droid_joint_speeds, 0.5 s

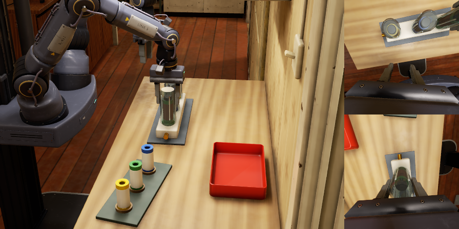R joints -15 39 7 93 -27 58 -51, 482 -81 132, 0 0 -100, -100 3 0, 55. L joints -28 16 -4 110 -19 64 19, 374 115 211, 0 0 -100, -26 -97 0, 46. Torso joints 481. Base. Camera 700 -1549 839, -12 88 -46, 99 13 -1

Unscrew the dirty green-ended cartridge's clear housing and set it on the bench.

[0.31, 0.05, 0.45, 0.01, -0.30, 0.10, -1.84, 0.59, 0.00, 0.00, 0.00, 0.00, 0.00, 0.00, 0.00, 0.58, 0.000, 0.000, 0.000, 0.000]
